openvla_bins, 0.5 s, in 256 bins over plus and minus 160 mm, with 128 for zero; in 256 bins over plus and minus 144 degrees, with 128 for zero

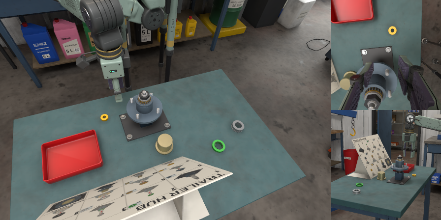R -150 -61 613, -7 58 81, -27 -79 55, 46. Base. Camera 642, 7 -58 -81

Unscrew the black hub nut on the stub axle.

187 115 104 127 138 142 97 128 128 128
